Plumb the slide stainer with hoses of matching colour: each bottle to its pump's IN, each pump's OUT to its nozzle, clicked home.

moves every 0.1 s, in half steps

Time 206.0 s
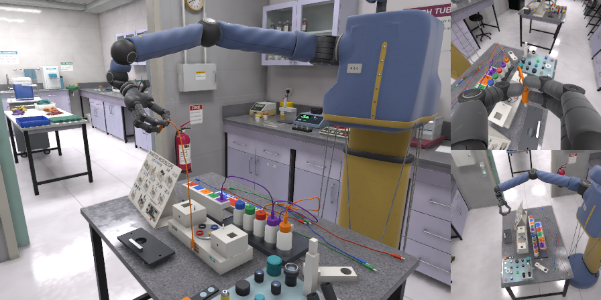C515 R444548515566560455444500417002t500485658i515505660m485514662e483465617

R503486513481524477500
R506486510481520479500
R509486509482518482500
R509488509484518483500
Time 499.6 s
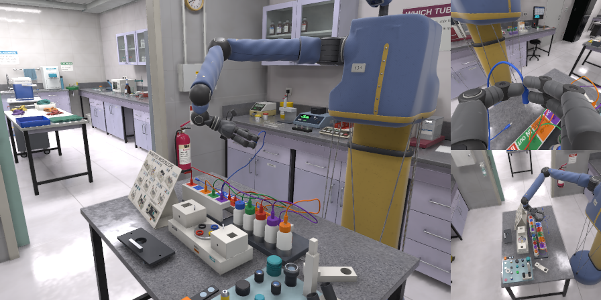C515 R533576572592538496494504400002t500485659i515504660m485514661e496481666

R495488493496542478500e511584633
R495488493495540479500e518572628
R497488489493540483500e524566625
R495492488493540483500e533562620
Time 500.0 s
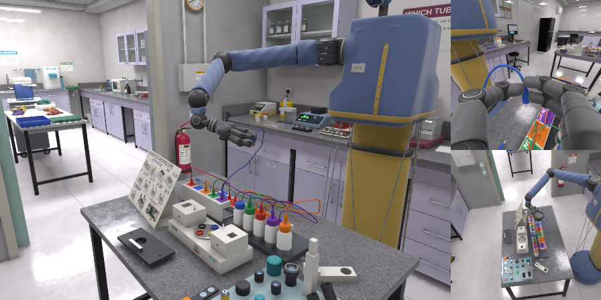C515 R531574570592524469467504406002t500485659i515504660m485514661e500497693

R497492489492540485500e533554611
R497494489492540485500e536550601
R497494489491538487500e536542588
R500496491492534489500
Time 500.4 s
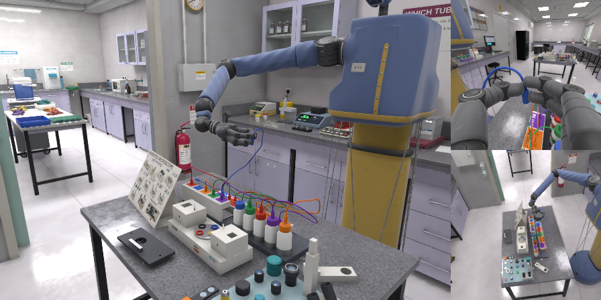C515 R529572567583513445444505417002t500485659i515504660m485514661e506505713

R501496489491532491500
R500498487493538492500
R499500484494544495500
R499502484495548497500
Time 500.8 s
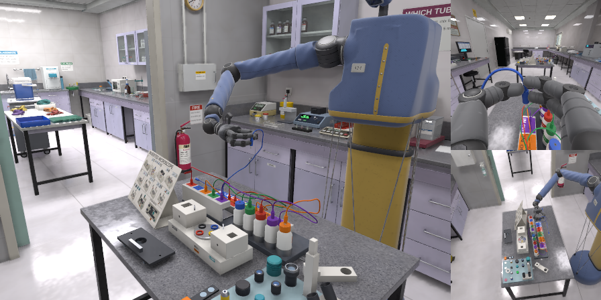C515 R528572564566506425425505434002t500485659i515504660m485514661e513510726

R500504482496550498500
R501506480499550497500
R502508479501550498500
R501512480500550500500
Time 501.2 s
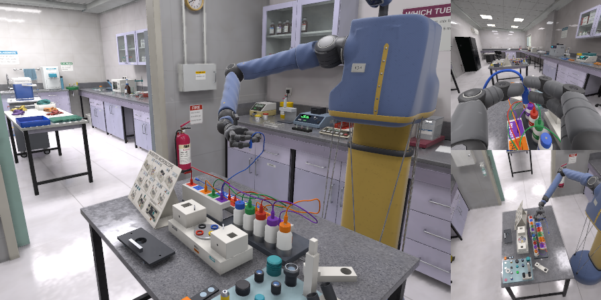C515 R526574560537505407407506464002t500485659i515504660m485514661e518511735

R499516479498550499500
R499520479498550499500e505530494
R499524479500550500500
R499528479500550500500
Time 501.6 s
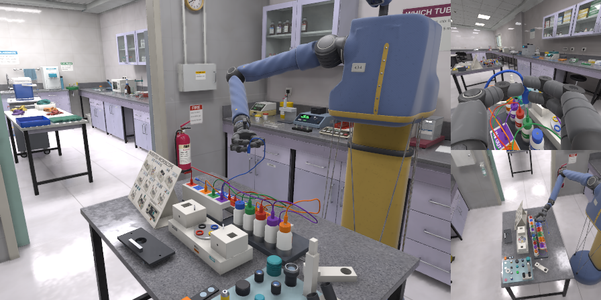C515 R523579555502505400400506498002t500485659i515504660m485514661e519517734

R500534478500550500500
R496540478500550500500
R496546478498550499500
R494554477498550499500e519620431
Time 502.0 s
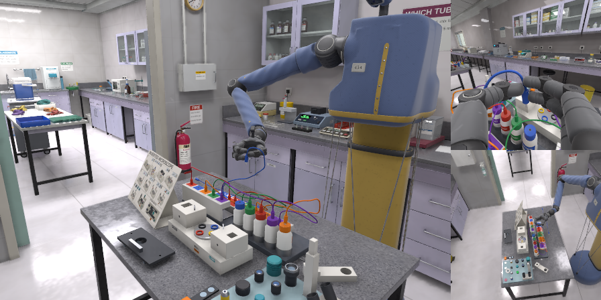C515 R520587551468504405406506532002t500485659i515504660m485514661e521536726

R492562476501548498500e529628421
R489574477501538498500e533614427
R484588478500524500500e532588442
R482586482500506500500e518548464
